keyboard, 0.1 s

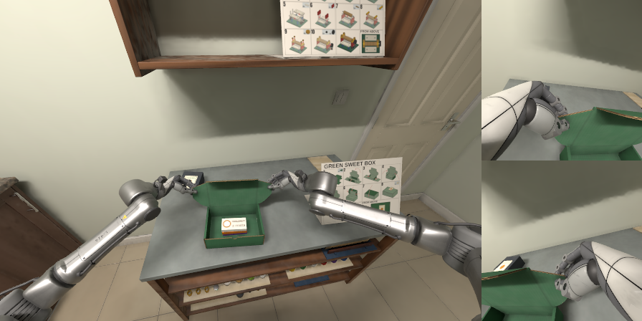R 133 523 518, -76 65 3, 11 7 99, 0, tips 18 47 131, 28 59 134, 6 62 134, -11 59 131. L -204 524 494, 74 65 14, 24 -7 -97, 0, tips 17 -44 134, 25 -56 135, 7 -58 135, -11 -58 131. Base. Camera 715, 0 59 81, 100 0 0

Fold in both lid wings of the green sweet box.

L> index 1 1 0 ring 0 1 -1
